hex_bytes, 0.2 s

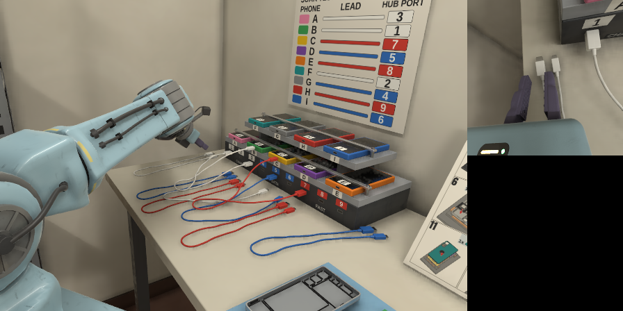R -90 350 1052, 58 67 46, 61 0 -79, 21. Base. Camera 1213, 1 34 94, 100 -3 0

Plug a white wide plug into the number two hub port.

7EE80C8E2800800800B54800800800
